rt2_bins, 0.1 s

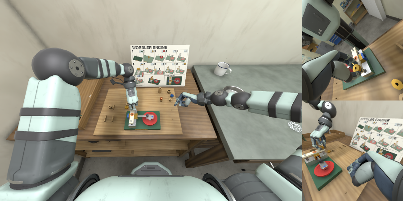R 443 -140 140, -25 68 -69, 94 35 0, 0, tips 18 37 68, 14 41 105, 5 37 62, -9 34 56. L 452 105 113, 0 1 -100, 96 27 0, 16, tips 11 -24 104, 20 -54 106, 4 -53 105, -9 -36 47. Base. Head 0 53. Camera 130 -3 596, 60 0 -80, 0 -100 0

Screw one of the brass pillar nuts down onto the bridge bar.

0 128 128 128 128 128 128 255 128 128 128 128 128 128 128 128 128 128 128 128 128 128 128 127 128 118 250 128 128 128 128 128 128 128 128 128 128 128 128 128 128 128 128 128
